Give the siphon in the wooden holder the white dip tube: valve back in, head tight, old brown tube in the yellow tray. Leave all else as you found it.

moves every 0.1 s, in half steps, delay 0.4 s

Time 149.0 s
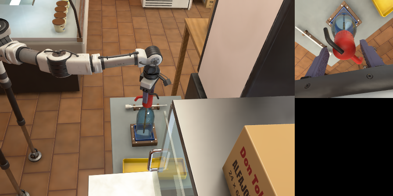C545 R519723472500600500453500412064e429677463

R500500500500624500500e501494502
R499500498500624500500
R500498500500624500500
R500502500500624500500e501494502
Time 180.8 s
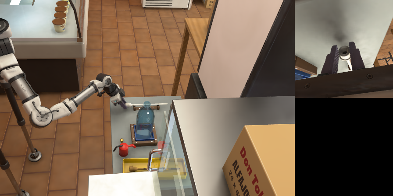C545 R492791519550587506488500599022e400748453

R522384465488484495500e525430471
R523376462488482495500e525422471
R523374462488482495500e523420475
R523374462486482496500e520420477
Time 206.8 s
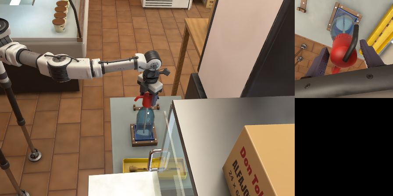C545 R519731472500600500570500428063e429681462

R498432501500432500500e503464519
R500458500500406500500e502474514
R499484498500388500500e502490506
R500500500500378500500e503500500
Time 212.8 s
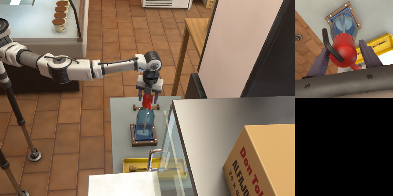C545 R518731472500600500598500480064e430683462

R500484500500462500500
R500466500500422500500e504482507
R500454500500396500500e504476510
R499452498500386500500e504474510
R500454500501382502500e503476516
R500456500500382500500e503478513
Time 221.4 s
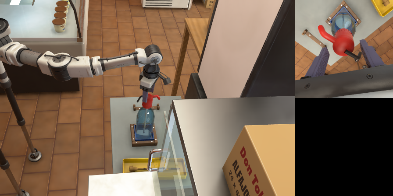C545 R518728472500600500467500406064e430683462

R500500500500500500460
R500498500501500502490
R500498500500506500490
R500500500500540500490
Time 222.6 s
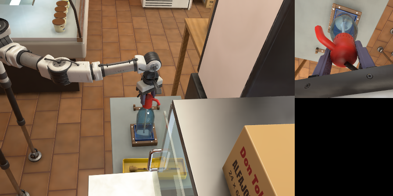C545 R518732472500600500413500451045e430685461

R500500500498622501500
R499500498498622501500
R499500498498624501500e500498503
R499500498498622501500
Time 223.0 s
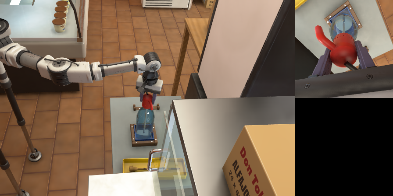C545 R518732472501600500406500534045e429685461

R499500498498622501500
R497500500498622501500e501498502
R497500500498624501500
R497500500498622501500e504494505
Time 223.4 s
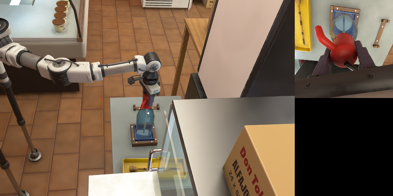C545 R518732472501600500476500597045e429685461

R498500501500622503500
R498500501500622503500
R498500501500622503500e502498506
R498500501498612501500
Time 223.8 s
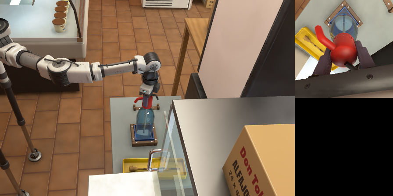C545 R518733472501600500558500581045e429685461

R498500501498598501500
R498500501501576502500
R498500501501558502500e503494503
R498500501501550502500
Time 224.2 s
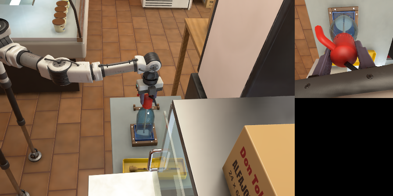C545 R518733472500600500599500511045e429685461

R498500501501548502500
R498500501501550502500
R498500501501546502500
R499500498498532501500
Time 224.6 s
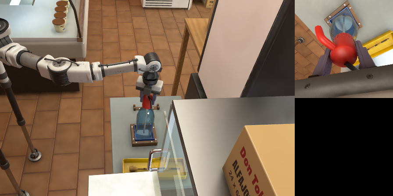C545 R518733472500600500595500470045e429685461

R497500497498516501500
hold
hold
R500500500500500500500
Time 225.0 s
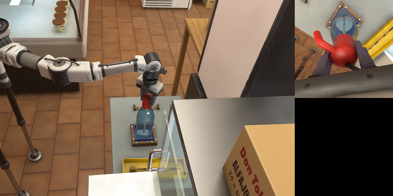C545 R519733473500600500583500444045e429685461

hold
hold
hold
R500500500500500500520
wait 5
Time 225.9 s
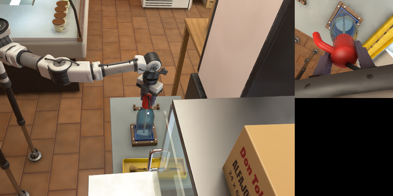C545 R518733473500600500581500442044e430685461

R500498500
R499480498501504502500
R497454497501506502500
R497426497
R497412500499498498540
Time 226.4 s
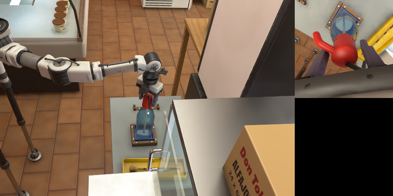C545 R518733473500600500581500442064e430685461

R483430504496488493540
R461466507495478485540e449478423
R446488507494474481537e432492400
R440492510496470480500e431498409
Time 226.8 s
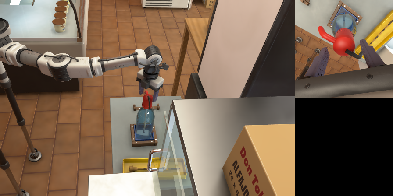C545 R518722472500600500580500440064e430681463

R428492515492462475500e421500409
R414492516488456471500
R402490518482452468500
R399488518480450467500
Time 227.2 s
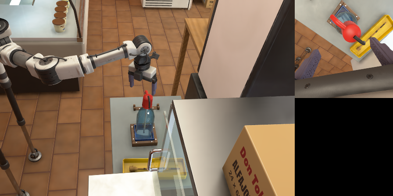C545 R510715474511599497587489453104e422676451

R411490516479456473500e411500443
R432494514483466480500e433498463
R460498508490480488500e458496479
R483500504496492495500e482498492
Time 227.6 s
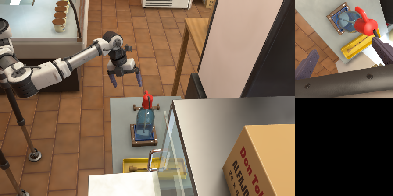C545 R492713477533594493593467484109e404676433

Re500502500
hold
hold
hold
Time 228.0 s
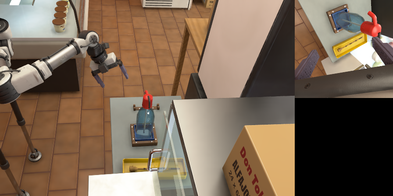C545 R480712480546588491589454507109e389676424

hold
hold
hold
hold
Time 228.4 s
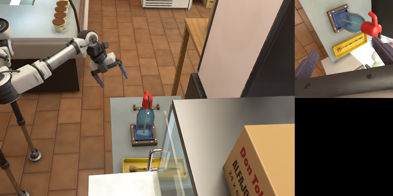C545 R480712480546588491589455507109e389676424

hold
hold
hold
hold
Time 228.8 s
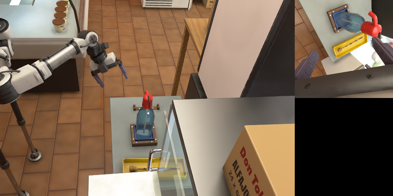C545 R480712480546588491589455507109e389676424

hold
hold
hold
hold
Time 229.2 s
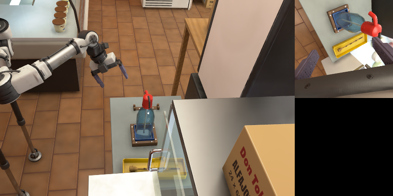C545 R480712480546588491589455507109e389676424

done
